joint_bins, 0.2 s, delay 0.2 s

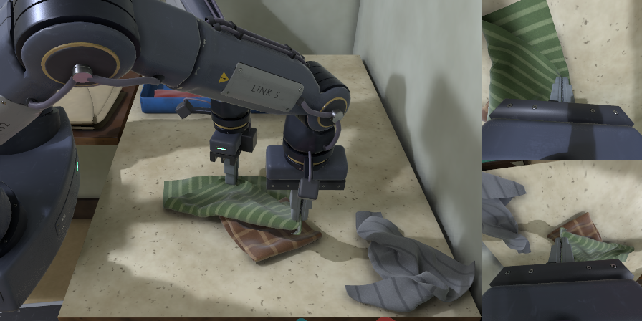R joints 6 47 17 82 -29 56 -60, 555 -147 92, 2 15 -99, -99 12 0, 3. L joints -11 55 11 96 -43 45 30, 468 50 15, 0 2 -100, 39 92 2, 2. Torso joints 490. Base. Camera 398 -712 611, 9 80 -59, 99 -11 0

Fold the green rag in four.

128 128 128 128 128 128 128 8 127 127 128 128 129 129 129 7 128 128 128 128
